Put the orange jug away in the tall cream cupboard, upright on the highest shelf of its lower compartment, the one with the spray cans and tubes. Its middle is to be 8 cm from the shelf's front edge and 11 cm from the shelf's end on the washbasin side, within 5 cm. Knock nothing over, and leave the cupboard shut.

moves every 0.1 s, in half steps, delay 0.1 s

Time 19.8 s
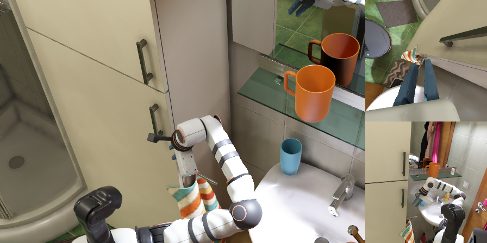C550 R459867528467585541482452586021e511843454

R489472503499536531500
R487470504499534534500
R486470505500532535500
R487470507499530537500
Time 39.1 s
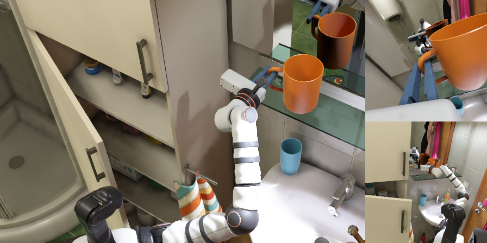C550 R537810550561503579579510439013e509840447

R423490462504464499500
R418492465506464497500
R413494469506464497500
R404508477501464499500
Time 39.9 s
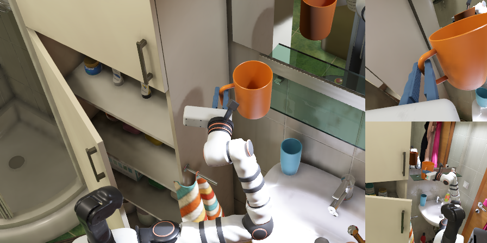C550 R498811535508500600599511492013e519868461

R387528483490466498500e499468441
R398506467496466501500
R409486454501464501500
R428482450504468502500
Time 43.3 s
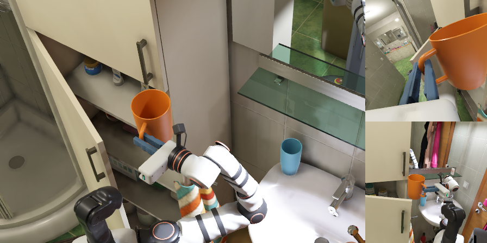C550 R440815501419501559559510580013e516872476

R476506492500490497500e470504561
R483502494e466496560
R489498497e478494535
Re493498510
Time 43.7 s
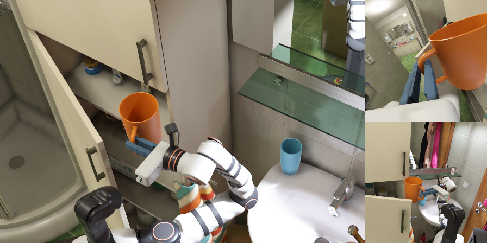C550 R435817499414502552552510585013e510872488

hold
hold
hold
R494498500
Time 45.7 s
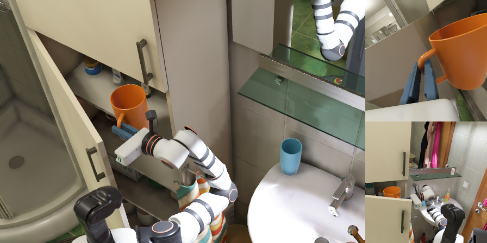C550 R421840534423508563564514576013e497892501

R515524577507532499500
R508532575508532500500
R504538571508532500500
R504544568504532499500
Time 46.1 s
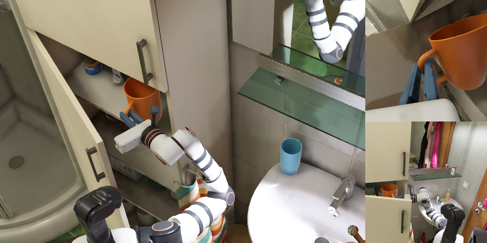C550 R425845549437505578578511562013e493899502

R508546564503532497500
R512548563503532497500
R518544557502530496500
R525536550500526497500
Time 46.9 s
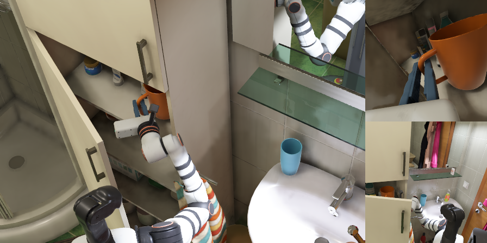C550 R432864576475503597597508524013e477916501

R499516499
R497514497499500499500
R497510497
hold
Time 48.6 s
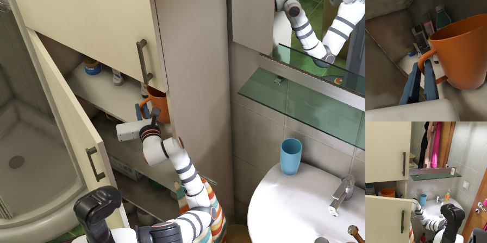C550 R433869576477505597597508523013e478919498

R499498499
hold
hold
R499500499
R503504500499502496500
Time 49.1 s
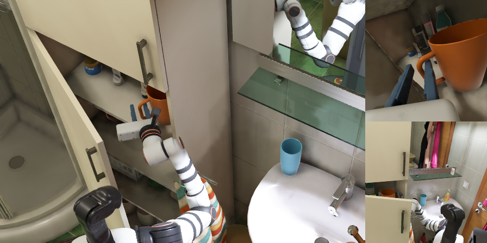C550 R433869576477505597597508523031e478918498

R507510499497504491500
R511512495498504486500
R513510485500504486500
R512504469502504493500
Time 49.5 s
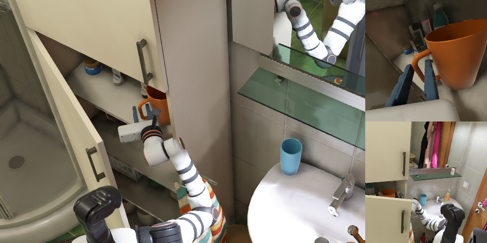C550 R435871576479508598598500521031e480918498

R508498454
R504490446496496504500
R497474448493488507500
R486442453494480505500
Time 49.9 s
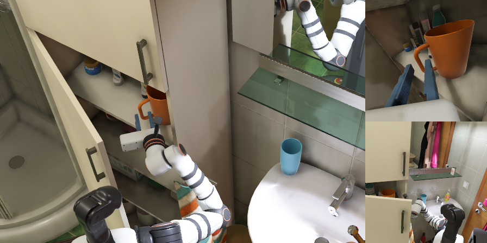C550 R437870566478509597598501522031e490914494

R480420458496476501500
R481412460500476500500
R486412459503476500522
R494412453503478500500
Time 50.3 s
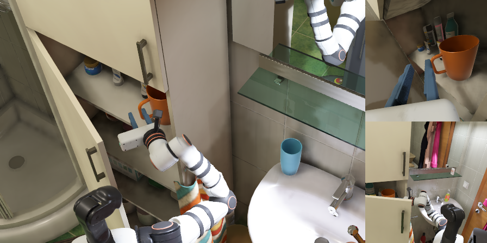C550 R434853557461510592592503538031e495901499

R500414448503480500540
R506418445504482502540
R512424439504482502536
R517430434503482500500
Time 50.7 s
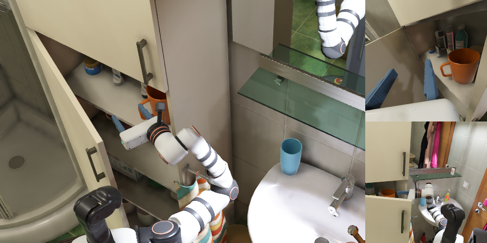C550 R435835545448509585585502552081e497888502

R522436427500484500500
R521444423500484500500
R516454418500484500500
R510466414500482497500
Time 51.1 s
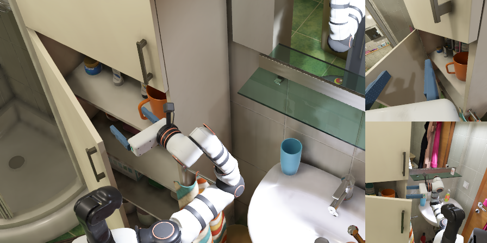C550 R441823529438509578578502563096e501877499

R492482419502480496500
R467504430503482492500
R446522446503484489500
R434534468505486490500
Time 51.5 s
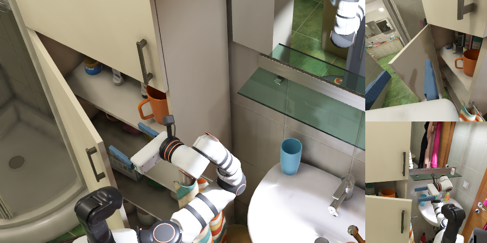C550 R439821514429511570570499571096e502871498

R435536492503492492500
R449532518499500496500
R464524534496506501500
R482512542496508504500
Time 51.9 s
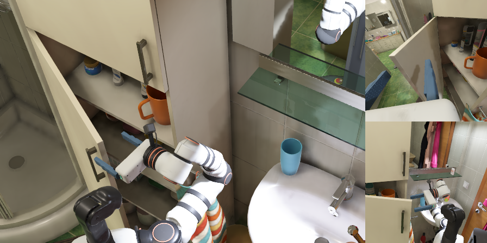C550 R426829513427514567567494574096e492872507

R492504538497508506500
R494502528497508506500
R494502517
R494500505500502500500
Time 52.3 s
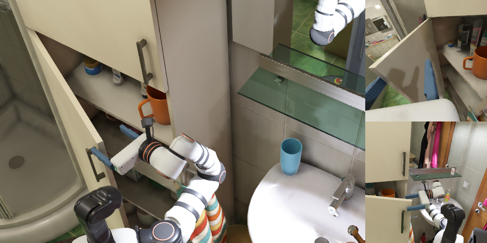C550 R424830521431513571571499570096e487876510

hold
hold
hold
R506500503499502499500
R517500506497506497500
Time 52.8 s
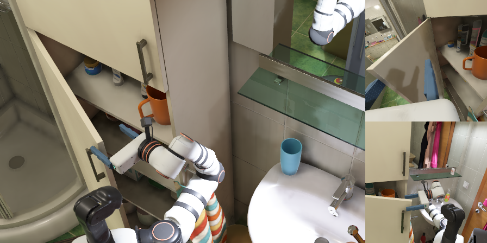C550 R424830521431513571572499570096e487876511

R536500512497512494500
R552498517497516494500
R562498522497518494500
R562498524496518493500
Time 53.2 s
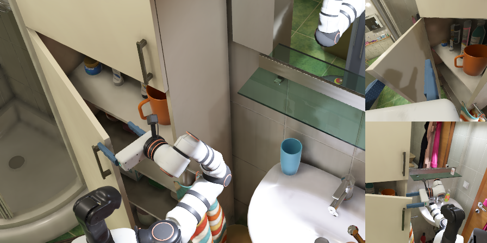C550 R430830523436516575576498565096e494875506

R560498526496518493500
R559498527496520496500
R556498527496520498500
R554498528496518498500
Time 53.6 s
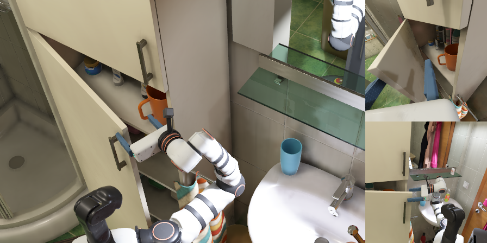C550 R446830529449521583585496553096e503875498

R550500530496516498500
R546500531496514498500
R542500529496514498500
R536500526497512500500
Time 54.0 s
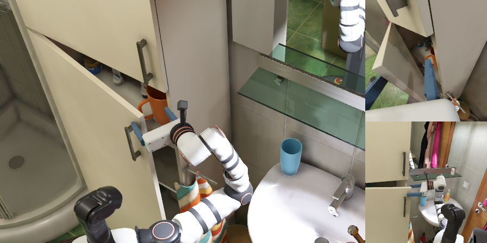C550 R458830536460525588590497542096e507875492

R532500525497512500500
R530502524496510501500
R526502522497508503500
R523502522499508501500
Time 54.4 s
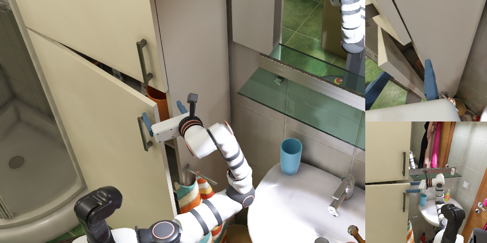C550 R465830541466527590593498535096e509876490

R521500519499508501500
R516500517499506501500
R514500517499504501500
R512502516497504503500
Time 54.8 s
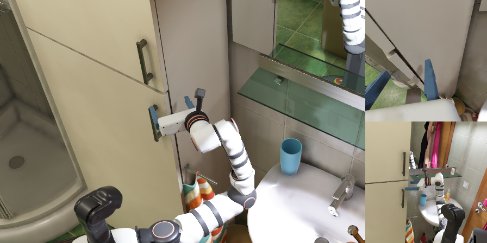C550 R471831547471528592595500530096e510876489

R510502513
R508500512500502503500
R507500510500502503500
R504500507499502501500
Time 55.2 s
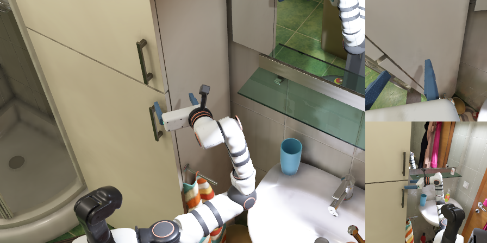C550 R474831550473529592596502528096e510877488

hold
hold
R500500503
hold
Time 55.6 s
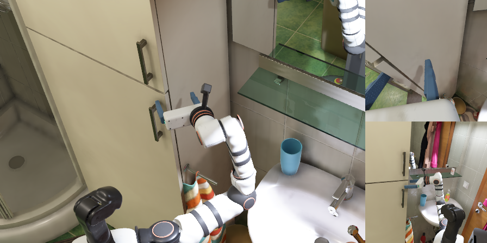C550 R475831551473529592596503528096e510877489

hold
hold
hold
hold
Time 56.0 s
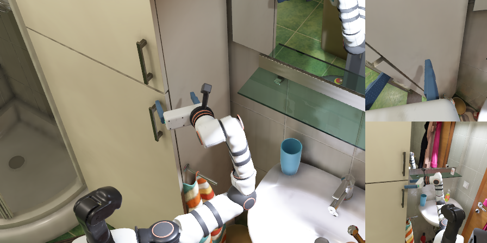C550 R475831551472529592596503528096e510877489

hold
hold
hold
hold
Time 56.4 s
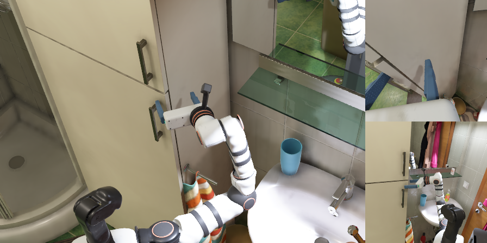C550 R475831551472529592596503528096e510877489

R496498496499500499500
R491496484499496496500
R485494464499490493500
R482492446499484490500
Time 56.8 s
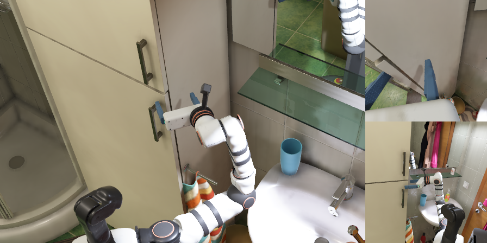C550 R475831549471530591596502529096e509877489

R482490437499482490500
R488490437499484490500
R491494456499488493500
R495496474500492494500
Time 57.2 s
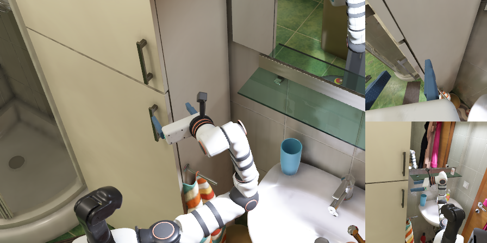C550 R472829537463533587591495541096e511874486

R496498487
hold
hold
hold
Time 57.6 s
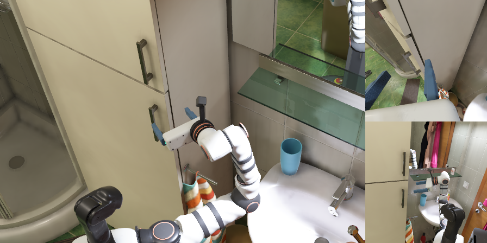C550 R472829533460534586590493544096e512873484

hold
hold
R497498503
hold
R496498501
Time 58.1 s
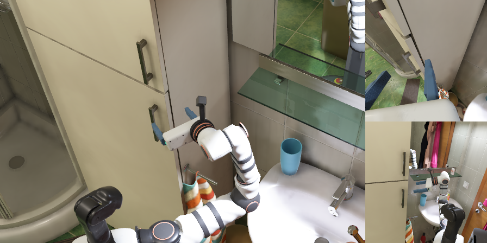C550 R472829533461534586590493544096e512873485

hold
hold
hold
hold
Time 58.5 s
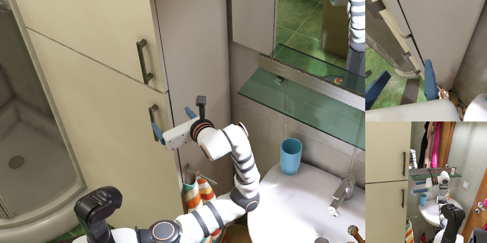C550 R472829533461534586590493544096e512873485

hold
hold
hold
hold
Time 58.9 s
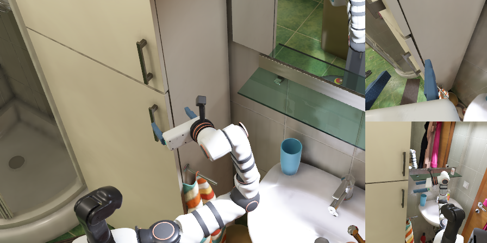C550 R472829533461534586590493544096e512873485

hold
hold
hold
hold
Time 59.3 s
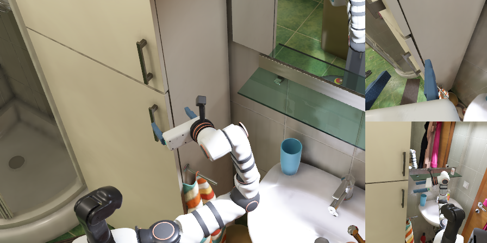C550 R472829533461534586590493544096e512873485

done
